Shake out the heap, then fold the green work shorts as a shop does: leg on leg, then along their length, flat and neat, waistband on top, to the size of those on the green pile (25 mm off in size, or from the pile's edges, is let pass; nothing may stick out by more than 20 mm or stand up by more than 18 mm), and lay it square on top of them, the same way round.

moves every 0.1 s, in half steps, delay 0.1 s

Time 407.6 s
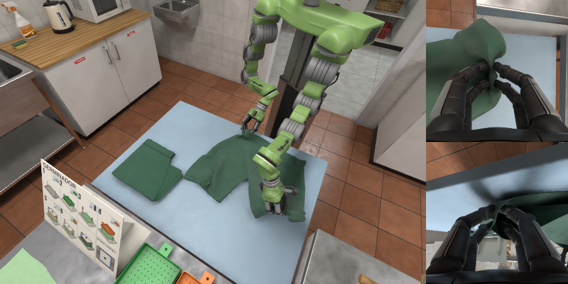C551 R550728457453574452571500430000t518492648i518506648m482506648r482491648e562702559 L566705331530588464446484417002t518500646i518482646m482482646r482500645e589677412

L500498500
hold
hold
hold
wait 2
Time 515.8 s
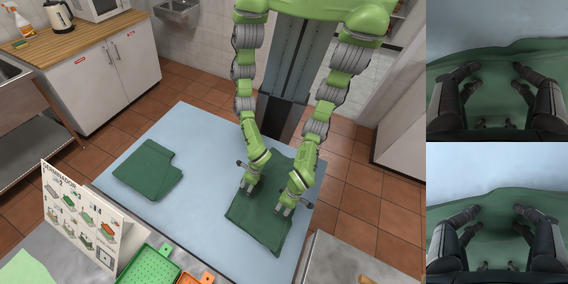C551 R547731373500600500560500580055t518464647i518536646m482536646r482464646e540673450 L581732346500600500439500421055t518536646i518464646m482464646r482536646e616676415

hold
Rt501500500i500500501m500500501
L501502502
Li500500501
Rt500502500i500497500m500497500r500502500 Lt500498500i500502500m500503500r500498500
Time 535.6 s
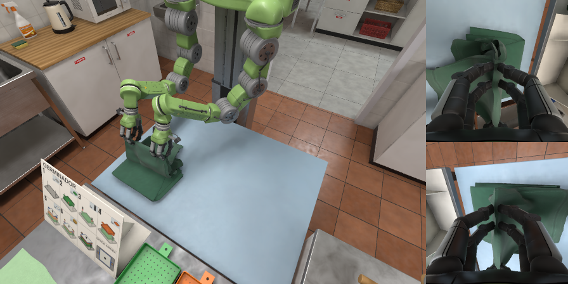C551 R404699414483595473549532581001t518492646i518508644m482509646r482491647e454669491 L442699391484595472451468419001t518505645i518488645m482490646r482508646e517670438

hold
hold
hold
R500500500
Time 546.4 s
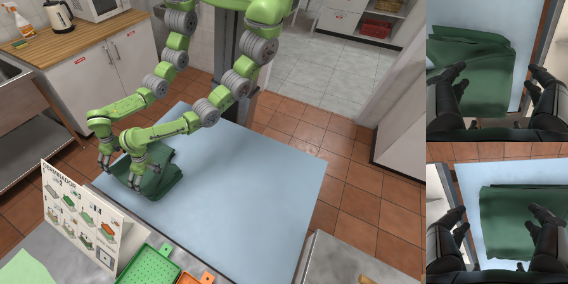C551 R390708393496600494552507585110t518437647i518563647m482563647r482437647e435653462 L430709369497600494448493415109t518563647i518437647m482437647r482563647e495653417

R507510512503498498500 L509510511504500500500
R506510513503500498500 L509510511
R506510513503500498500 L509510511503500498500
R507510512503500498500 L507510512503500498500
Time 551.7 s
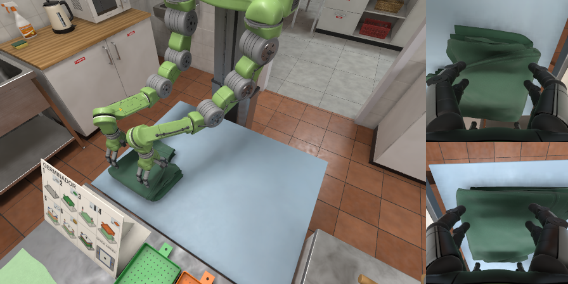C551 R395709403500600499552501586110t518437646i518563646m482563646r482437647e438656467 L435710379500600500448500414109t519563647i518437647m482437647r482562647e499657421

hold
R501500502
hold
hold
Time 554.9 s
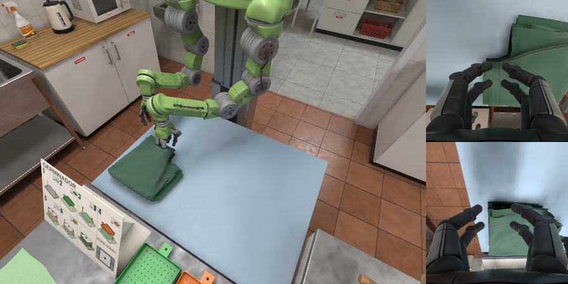C551 R421706451494599484588497452050t518467647i518533647m482533647r482467647e471674516 L448704414500600500449500414015t518516646i518484647m482484646r482515646e517664440

L504498502
R500502496t500506500i500494500m500495500r500506500 L502502503i500499500r500501500
R493508485502502496500t500512500i500489500m500489500r500511500 L497508507501500502500
R488512477505502492500t500513500i500488500m500488500r500512500 L494514509502500503500
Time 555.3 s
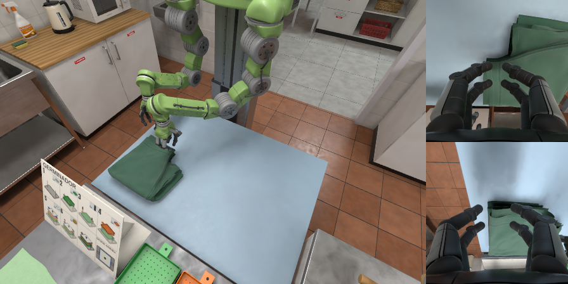C551 R421707450495599485588497452040t518472647i518528647m482529647r482472647e470674514 L448704414499600500449500414016t518516646i518484647m482484646r482516646e517664441

R487512475505502492500t500511500i500488500m500488500r500512500 L494516509502500503500
R490510476506500494500i500494500m500495500r500505500 L494516509502500503500
R491510478504500495500i500495500m500495500r500505500 L494514509503500505500
R491512478503502493500t500506498i500492498m500492498r500508498 L495514510
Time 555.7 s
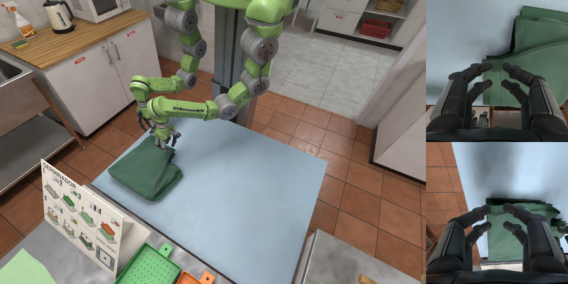C551 R418709445500599489587494451019t518483647i518518647m482519647r482481647e464674508 L446708416497600502449500414016t518516646i518483647m482484646r482516646e517667441

R490512476505502492500t500501500i500499500m500498500r500502500 L495514510502500503500
R490512476505500492500 L495514510502500503500
R490512476504500495500m500502501 L494514509503500505500
R490512476504502495500i500501500 L494516509
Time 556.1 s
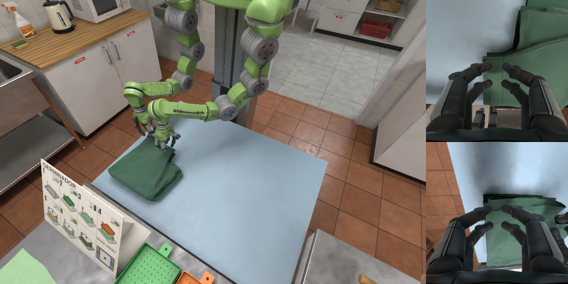C551 R416713440506600492586491450016t518484647i518516647m482516646r482484647e459674501 L444712418495600504449500414016t518516646i518483647m482484646r482516646e517669441

R488510477503502493500t500499500 L494516509500500504500
R491512482503502493500 L495516508500500504500
R497516492 L499520506
R502518499 L502522503
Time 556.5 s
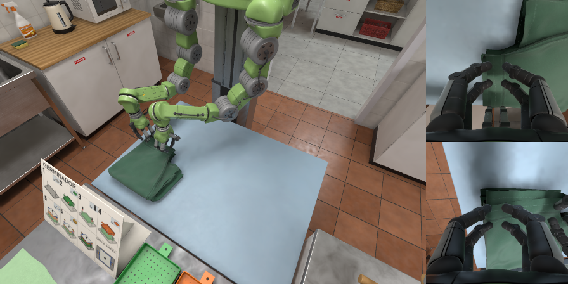C551 R414716436510599495585489449016t518484647i518516646m482516647r482484647e455673496 L442716419492600504449500414016t518516646i518483647m482484646r482516646e518670442

R504520502 L503522501
R503520501 L504522500
R503520501 L504524500
R501516502 L504520500
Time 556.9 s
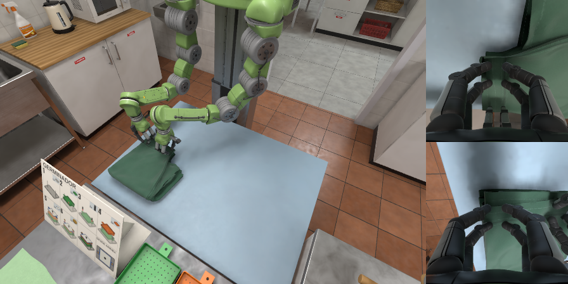C551 R414720436510599495585489449016t518484647i518516646m482516647r482484647e456675497 L443721419492600504449500414016t518516646i518483647m482484646r482516646e519672442

R501512502 L504514500
R501510502 L504508500
R501508502 L504508500
R501508502 L504510500
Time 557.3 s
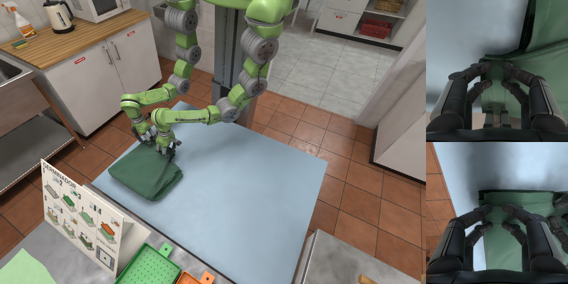C551 R414723436509599495585489449014t518486646i518516646m482516647r482484646e456675498 L443723419492600504449500414016t518516646i518484646m482484646r482516646e520672442

R501510502t501497501 L506512499t500501500
R503510501 Lt500501501
Rr500498501 Lm500499501
Rt500495502
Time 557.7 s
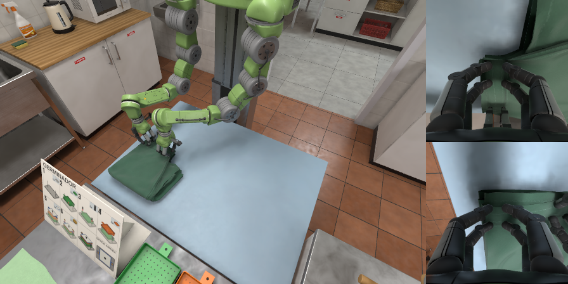C551 R414723436509599495585490449014t518486646i518516646m482516647r482485646e456676497 L443723419492600504449499414016t518516646i518484646m482484647r482516646e520672442

Rr500497501
Rt500494502 Lt501502501i500500501
Li500500502
Rr500497501
Rt501494503 Li500499502
Rt501493503i500501501
hold
Rr500497502
Rt500493503 Lt500502500m500498500
Rt500492503
Ri500501500r500497501
Lt500502501i500498501
L503512498
Rt500492502r500497501
hold
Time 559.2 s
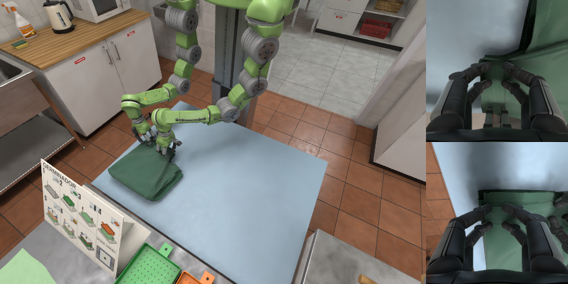C551 R414723436509599495585490449016t518484646i518516647m482516647r482483647e456676497 L443723419492600504449500414016t518516646i518484646m482483646r482516646e519672442

hold
R501504502t500492503 L504506500
R501496502 L504498500t500503501
R501492502 L504494500i500498502m500500501
R501486502 L503488501
R502482503t500496500i500499500r500499500 L501484502i500498501m500501500
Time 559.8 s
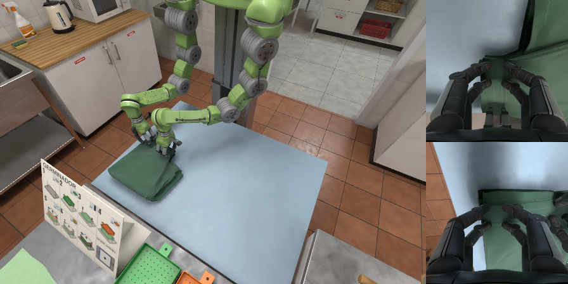C551 R414721435509599495585489449023t518478649i518517647m482516647r482481648e456675497 L443722419492600504449500414019t519518647i518483648m482482647r482516646e520672442

R505480504t500499499r500501499 L502480503t500499500i500499500
R505474504t500505498r500502499 L504474502t500498499i500501499
R505468504t500507498 L504468500
R505466504 L506466499i500501499
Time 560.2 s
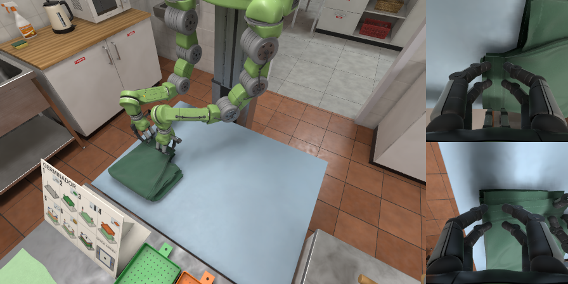C551 R414716436509599494585489449019t518481647i518516647m482516647r482482647e456674497 L444717419492600504449500414018t519517647i518483647m482483647r482516646e519671442

R507468507i500501500r500501500 L511466498
R518474522497500507500 L524472492
R532484537491500512500 L539478487501500502500
R541488543490500514500 L549482484502500503500
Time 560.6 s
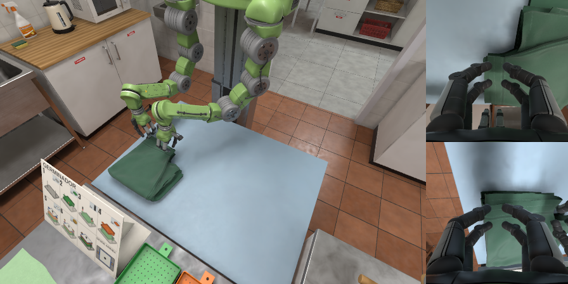C551 R417711440505600491586492449017t518483647i518517647m482516647r482483647e460674503 L448711417491600505449500414017t518517646i518483647m482483647r482516646e522670442

R544490544490500514500 L552482484502500503500
R544490544491500515500 L549484484
R541490543491500515500 L546484483503500501500
R538492542490502514500 L545484481504500502500
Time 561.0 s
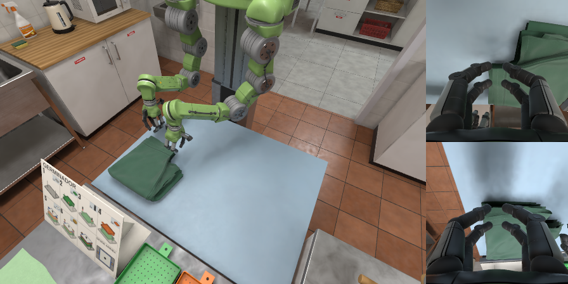C551 R427708451492598482586498449018t518483646i518517647m482516647r482483647e472676518 L460706413489599507449500414017t519517646i518483647m482483647r482516646e530670443

R537492541491502512500 L544484484
R526494526495500508500 L528490492
hold
L501500502500500500500
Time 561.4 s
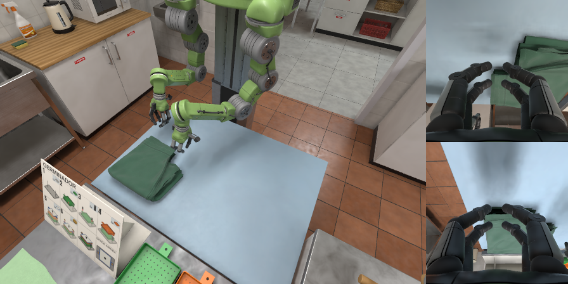C551 R431707455487597479586500449018t518483646i518517647m482516647r482483647e478675528 L465705412488599507449500414017t518517646i518483647m482483647r482516646e533670444

hold
hold
hold
hold
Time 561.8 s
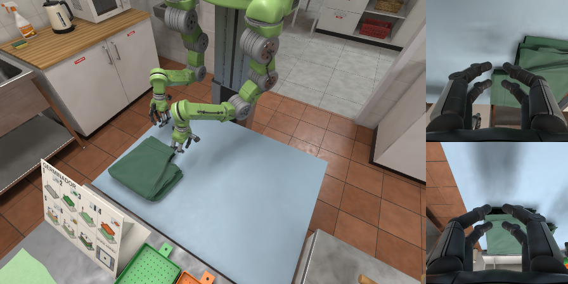C551 R431707455488597480586500449018t518483646i518517647m482516647r482483647e478675527 L464705411488599507449500414017t518517646i518483647m482483647r482516646e534670444

L493506485499500498500t500506500i500494500m500494500r500506500
L483514468498500497500t500509500i500491500m500491500r500510500
L478518462498500497500
L477518460
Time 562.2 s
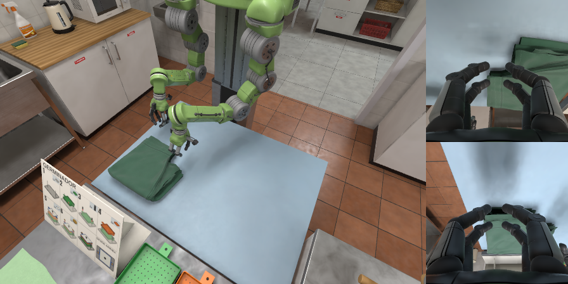C551 R431707455488597480586500449018t518483646i518517647m482516647r482483647e478675527 L461708405490599507449501414033t518525646i518475647m482476647r482525646e529669441

L478518462496500498500
L481518462496500498500m500499500
L482516464496500498500
L481516465
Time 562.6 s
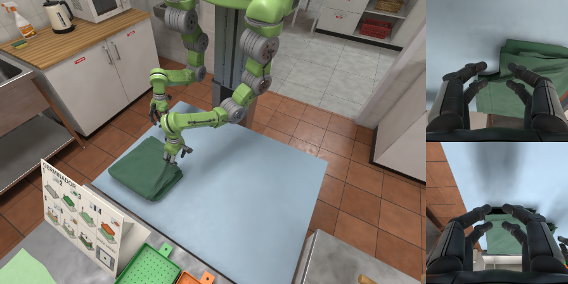C551 R431707455488597480586500449018t518483646i518517647m482516647r482483647e478675527 L456712397493600505449500414035t518526646i518474647m482474647r482526646e523669436

L480516463496500498500
L481516465
L488518477
L495522489
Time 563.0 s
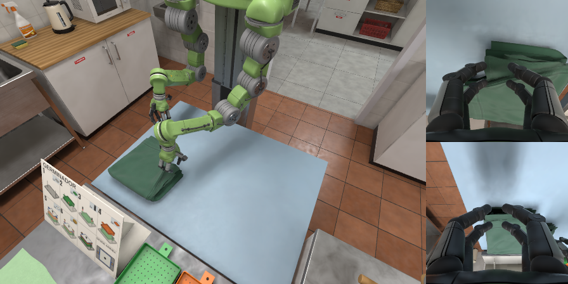C551 R431707455488597480586500449018t518483646i518517647m482516647r482483647e478675527 L453716390494600504449500414035t518526646i518474647m482474647r482526646e518668432

L500522496
L501522497
L500522496
L500522496
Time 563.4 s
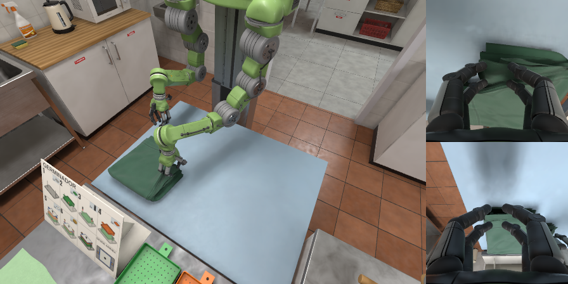C551 R431707455488597479586500449018t518483646i518517647m482516647r482483647e478675528 L452721389494600504449500414035t518526646i518474647m482474647r482526646e518669432

L501516497500500500500
L503512498
L506508501
L506510501
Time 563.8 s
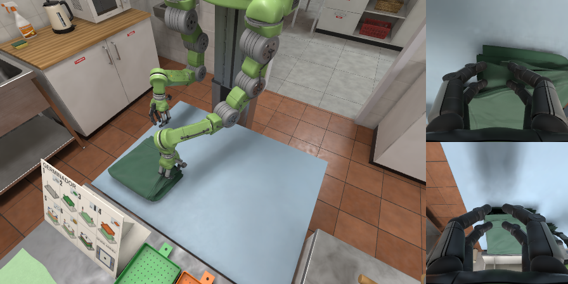C551 R431707455488597480586500449018t518483646i518517647m482516647r482483647e478675527 L452723388494600503449500414035t518526646i518474647m482474647r482526646e518669431

L507512500t500500501
L508512502t500500501
hold
Li500499500
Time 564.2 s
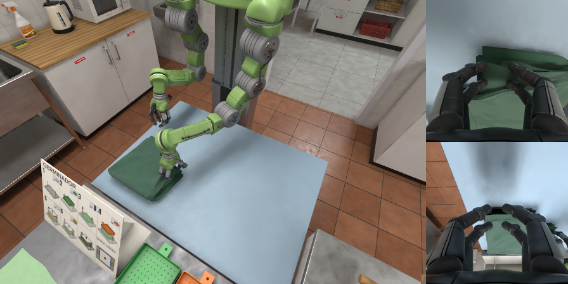C551 R431707455488597479586500449018t518483646i518517647m482516647r482483647e478675527 L452724388493600503449499414035t518526647i518475646m482474647r482526646e518670432

hold
hold
L507512503
Lr500500501
hold
hold
hold
Li500499501
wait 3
Re499510498
Lr500500499
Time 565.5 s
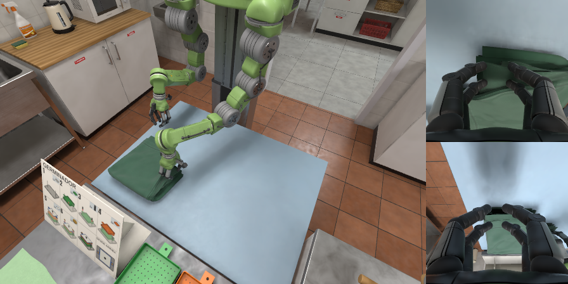C551 R431707455488597479586500449018t518483646i518517647m482516647r482483647e477675527 L452724388493600502449499414035t518526647i518474647m482474647r482526647e518670432

R503498501t500496500i500504500m500505500r500495500e498510497 L507508503t501505501i500494501m500496500r500505500
R501494502t500490500i500510500m500510500r500490500e499506498 L506498501t501512500i500487500m500490500r500512499
R502492503t500485500i500515500m500515500r500485500e500502500 L506486501t501520500i500479500m500485500r500519500
R503490505t500483500i500518500m500518500r500482500e502498503 L503476501t501526498i500473498m500482499r500525498
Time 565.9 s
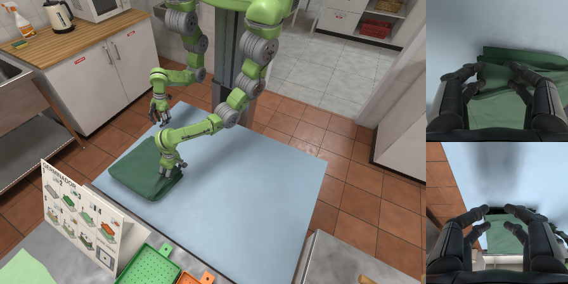C551 R431706455488597479586500449040t518471647i518528647m482527647r482473647e477677527 L453722388494600503449500414064t519541647i518460647m482463647r482539647e518671431

R504490507t500482500i500519500m500519500r500481500e503498501 L501468502t500520498i500481499m500481499r500520499
R502488511t500482500i500519500m500519500r500481500 L508464505t499509500i500490500m500486500r500511500
R499488510t500484500i500517500m500517500r500483500 L511460507t499501501i500498501
R499488510 L512460504r500500501
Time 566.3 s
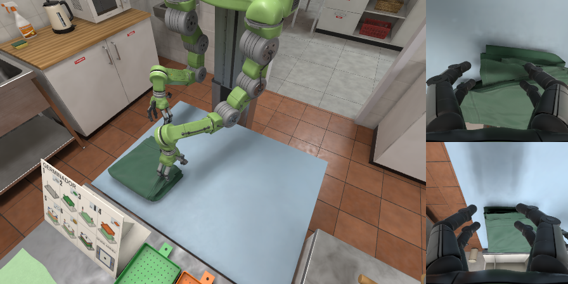C551 R431704457488597479586500449083t518450647i518549647m482549647r482451647e478676527 L454714389493600503449499414092t518554646i518446647m482447647r482554646e519669432

R497486511498500501500 L520462506500500500500i500501500
R493484516497500499500 L539466513498500504500
R491482520496500500500 L557470519496500505500
R490482522496500500500 L565474521495500508500
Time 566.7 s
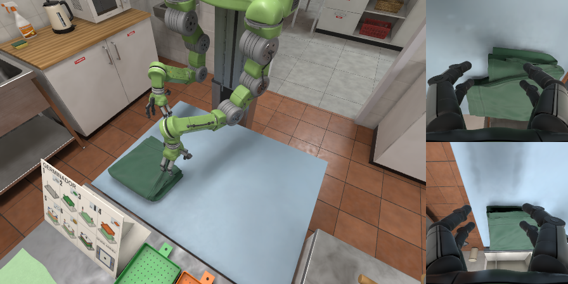C551 R429701460488597477586499449089t518447647i518552647m482552647r482448647e480675527 L461708391491600501449497414090t518553647i518447647m482447647r482553647e525669435

R490482522496500500500 L568474522495500508500
R489480521496500500500 L567474520496500505500
R488480519496500500500 L565474521496500505500
R488482519496500500500 L562474520495500508500
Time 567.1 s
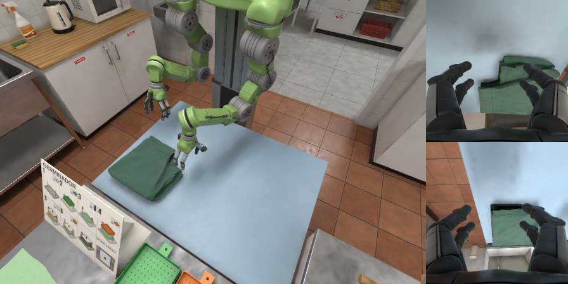C551 R426696464488596473586497449089t518447647i518552647m482552647r482447647e483674526 L477701396484599497450489414090t518553647i518447647m482447647r482553647e537670444

R487482520496500500500 L562474520495500508500
R488482519494500501500 L565474521496500505500
R489482521496500500500 L565474521496498505500
R489482521496500500500 L565476521496498505500
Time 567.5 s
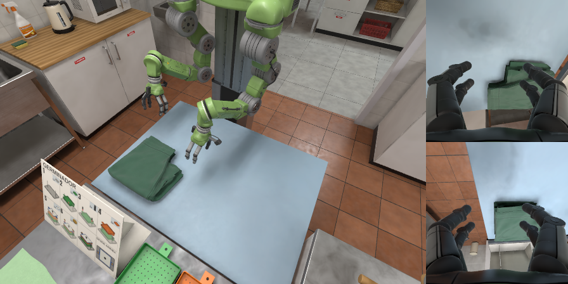C551 R424693468488595470586495450089t518447647i518552647m482552647r482447647e486673524 L488696400480598494451484414090t518553647i518447647m482447647r482553647e548670454

R490484518496500500500 L554480518496500505500
L530488510
hold
hold
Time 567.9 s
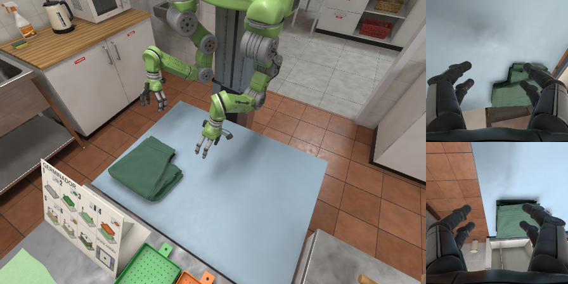C551 R423691470488594468586494450089t518447647i518552647m482552647r482447647e487672522 L495693402477597492451481415090t518553647i518447647m482447647r482553647e552669460

hold
hold
hold
R498500501 L500502500
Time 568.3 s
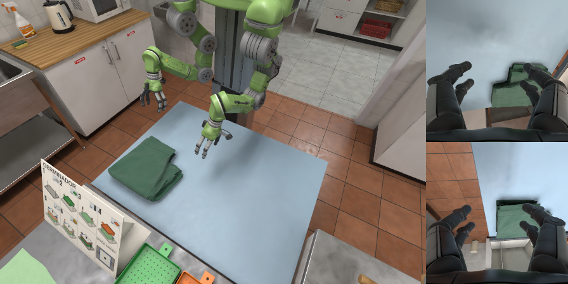C551 R422691470488594468586494450089t518447647i518552647m482552647r482447647e487672522 L495693402477597492451482415090t518553647i518447647m482447647r482553647e552669459

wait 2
R500500500
L500500500
L497500499t500498500i500502500m500501500r500499500
L474508493502496499500t500493500i500507500m500506500r500493500
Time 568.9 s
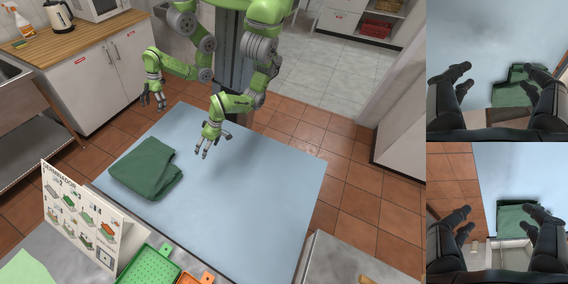C551 R422691470488594468586494450089t518447647i518552647m482552647r482447647e487672522 L495694402478597492451482415090t518553647i518447647m482447647r482553647e552669459

L446516484504492495500t500488500i500512500m500511500r500488500
L428520479504492495500i500511500m500511500r500488500
L424522477504492495500t500493500i500505500m500504500r500495500
L424522477504490495500t500501500
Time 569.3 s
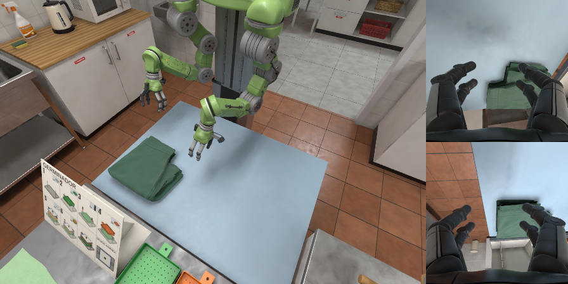C551 R422691470488594468586494450089t518447647i518552647m482552647r482447647e487672522 L483697398481598494455486412068t518542647i518458647m482457647r482542647e543670449

L425520478504490495500t500501500i500510499m500510499r500490499
L425520478504490495500t500499500i500501500m500501500r500499500
L425520478504490495500t500495500i500506500m500506500r500494500
L425522478504490495500t500498500i500497500m500498500r500503500
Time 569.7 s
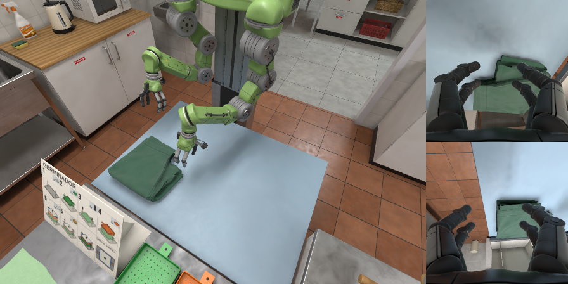C551 R422691470488594468586494450089t518447647i518552647m482552647r482447647e487672522 L467703393487599496461491408063t518542647i518463646m482461647r482538646e529670439

L427522477504490495500r500502500
L427520477504490495500i500497500
L425520478504490495500
L425522478504490495500
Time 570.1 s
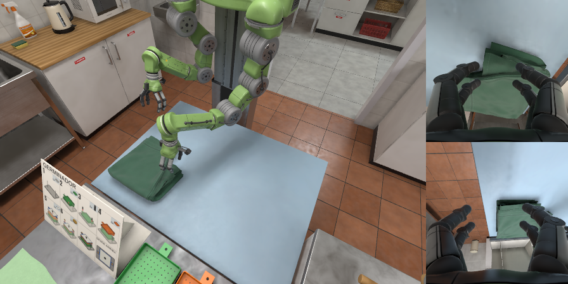C551 R422691470488594468586494450089t518447647i518552647m482552647r482447647e487672522 L449708387493600500468498405063t518540647i518461646m482460647r482540647e514666430

L428520479503490498500
L449520487502494499500
L477522493
L492524498499498503500
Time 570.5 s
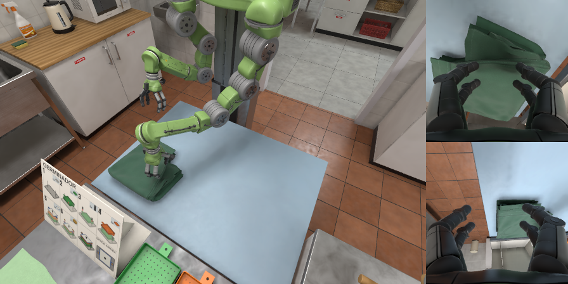C551 R422691470488594468586494450089t518447647i518552647m482552647r482447647e487672522 L438713384496600502472501404063t518540647i518460646m482460647r482540647e504662425

L493522497
L494524499
L494524499
L494518499
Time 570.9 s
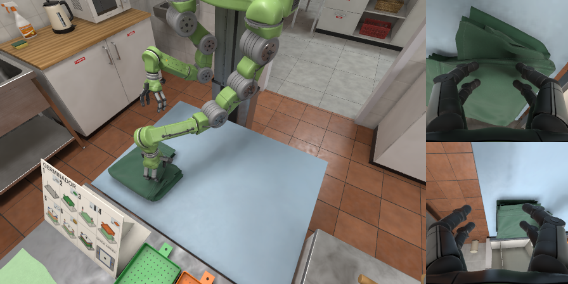C551 R422691470488594468586494450089t518447647i518552647m482552647r482447647e487672522 L436718384495600502473500404063t518540647i518460646m482460647r482540647e503663424

L497514499
L502512499
L503512501
L503510501
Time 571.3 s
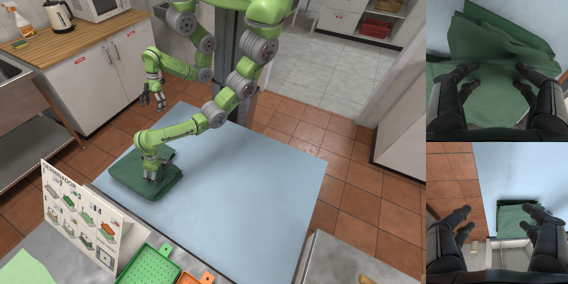C551 R422691470488594468586494450089t518447647i518552647m482552647r482447647e487672522 L435721383495600501473500404063t518540647i518460646m482460647r482540647e503663424

L503510501
L503508501
hold
hold
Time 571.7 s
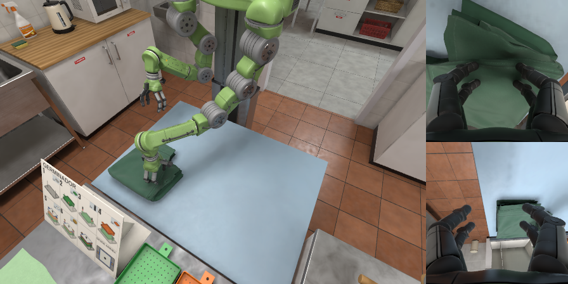C551 R422691470488594468586494450089t518447647i518552647m482552647r482447647e487672522 L435722383495600501473500404064t518540647i518460646m482460646r482540646e503663424

hold
L504506502r500501500
Li500500501
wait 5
L504496502i500499500
L504484502
L503478501
